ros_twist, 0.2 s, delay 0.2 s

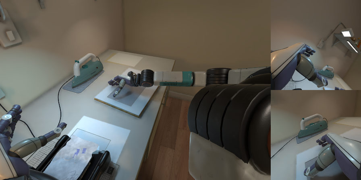R 600 307 51, -3 80 -60, 100 8 5, 93, tips 15 -10 122, 21 103 119, 4 105 123, -13 105 119, -28 102 98. L 251 523 267, 89 -44 -15, -46 -83 -32, 93, tips 15 10 122, 21 -103 119, 4 -105 123, -13 -106 119, -28 -102 98. Camera -15 364 521, 74 -24 -62, -30 -95 1

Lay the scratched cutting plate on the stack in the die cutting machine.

right_twist: {linear: {x: -0.042, y: -0.044, z: -0.015}, angular: {x: 0.00, y: 0.00, z: 0.00}}
right_gripper: {position: 0.093}
right_thumb: {thumb_x: 0.000, thumb_y: 0.000, thumb_z: 0.000}
right_index: {index_x: 0.000, index_y: 0.000, index_z: 0.000}
right_middle: {middle_x: 0.000, middle_y: 0.000, middle_z: 0.000}
right_ring: {ring_x: 0.000, ring_y: 0.000, ring_z: 0.000}
right_little: {little_x: 0.000, little_y: 0.000, little_z: 0.000}
left_twist: {linear: {x: 0.000, y: 0.000, z: 0.000}, angular: {x: 0.00, y: 0.00, z: 0.00}}
left_gripper: {position: 0.093}
left_thumb: {thumb_x: 0.000, thumb_y: 0.000, thumb_z: 0.000}
left_index: {index_x: 0.000, index_y: 0.000, index_z: 0.000}
left_middle: {middle_x: 0.000, middle_y: 0.000, middle_z: 0.000}
left_ring: {ring_x: 0.000, ring_y: 0.000, ring_z: 0.000}
left_little: {little_x: 0.000, little_y: 0.000, little_z: 0.000}
